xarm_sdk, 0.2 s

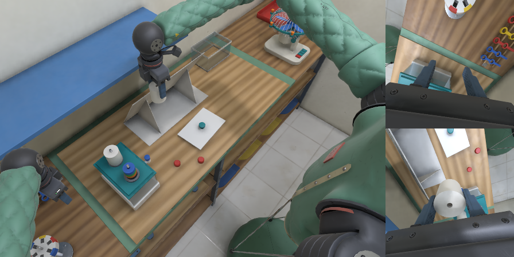R 731 4 371, 0 0 -100, -97 25 0, 53. L 779 447 252, 0 0 -100, 99 11 0, 57. Base. Camera 278 432 1021, 33 -46 -82, -82 -57 0
right.set_servo_cartesian([731.4, 3.5, 371.1, 179.9, -0.2, -104.4])
right.set_gripper_position(412)
left.set_servo_cartesian([778.7, 447.0, 251.7, 179.8, 0.0, 96.3])
left.set_gripper_position(439)
base.move(0.0, 0.0, 0.0)

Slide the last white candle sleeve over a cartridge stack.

right.set_servo_cartesian([729.0, 58.6, 363.0, 180.0, 0.1, -104.4])
right.set_gripper_position(332)
left.set_servo_cartesian([778.7, 447.2, 251.3, 179.8, -0.1, 96.3])
